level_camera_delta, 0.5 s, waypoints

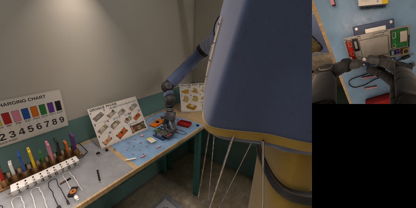R 79 641 1160, 0 100 0, -49 0 87, 12, tips 0 -18 159, 15 16 160, -15 17 160. Base. Camera 676, -2 33 94, 100 5 0

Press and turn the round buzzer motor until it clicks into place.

R500500500499499500490t500504500i500495500m500494500 B500500500
